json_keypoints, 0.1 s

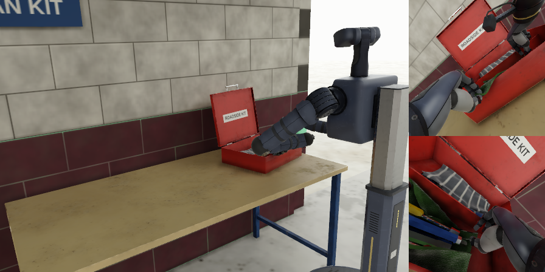R 638 -144 61, 9 2 -100, 98 20 9, 7, tips 15 31 124, 16 62 125, 7 43 74, -10 40 66, -22 39 59. L 477 41 105, 48 5 -88, -87 -9 -48, 0, tips 16 -45 122, 20 -58 125, 4 -56 124, -13 -53 122, -28 -54 109. Base. Camera -775 1375 697, 80 -54 -25, -56 -82 -4
{"right": {"points": [627.3, -145.7, 180.4, 625.0, -146.4, 59.7, 651.2, -141.0, 62.1], "thumb": [14.7, 31.0, 124.0], "index": [15.7, 62.3, 125.0], "middle": [6.6, 43.4, 74.4], "ring": [-9.6, 40.4, 65.8], "little": [-21.7, 39.3, 59.5]}, "left": {"points": [419.9, 34.6, 210.6, 468.5, 39.7, 100.6, 486.0, 41.6, 110.2], "thumb": [15.6, -44.7, 121.9], "index": [20.5, -58.3, 125.3], "middle": [3.7, -55.9, 124.3], "ring": [-12.6, -52.7, 121.7], "little": [-28.0, -54.0, 109.4]}, "base": [0.0, 0.0, 0.000]}

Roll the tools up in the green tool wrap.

{"right": {"points": [628.6, -145.8, 183.6, 625.4, -146.4, 62.9, 651.5, -141.0, 65.1], "thumb": [14.6, 31.0, 123.9], "index": [15.7, 62.4, 124.9], "middle": [6.5, 43.3, 74.1], "ring": [-9.6, 39.8, 65.9], "little": [-21.4, 38.7, 59.6]}, "left": {"points": [419.7, 34.7, 210.6, 468.3, 39.8, 100.5, 485.8, 41.6, 110.2], "thumb": [16.3, -53.9, 118.2], "index": [20.0, -49.1, 122.1], "middle": [4.1, -53.8, 123.1], "ring": [-12.6, -53.3, 121.7], "little": [-28.0, -54.5, 109.4]}}
